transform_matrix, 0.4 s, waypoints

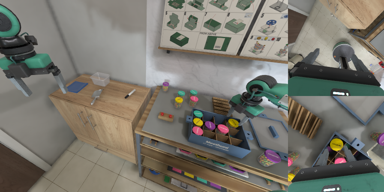R 447 -527 110, 2 -4 -100, -96 -29 -1, 51. L 500 283 333, 0 0 -100, 0 -100 0, 110. Base. Camera 138 -13 573, 76 -10 -64, -14 -99 0
right matrix: 0.291 -0.957 0.018 0.447 -0.956 -0.292 -0.037 -0.527 0.041 -0.006 -0.999 0.110; gripper: 0.051
left matrix: 1.000 -0.001 -0.002 0.500 -0.001 -1.000 0.000 0.283 -0.002 0.000 -1.000 0.333; gripper: 0.110
base: 0.000 0.000 0.000

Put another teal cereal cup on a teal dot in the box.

right matrix: 0.287 -0.955 0.069 0.518 -0.955 -0.291 -0.057 -0.508 0.075 -0.049 -0.996 0.127; gripper: 0.062
left matrix: 1.000 -0.001 -0.002 0.501 -0.001 -1.000 0.000 0.283 -0.002 0.000 -1.000 0.333
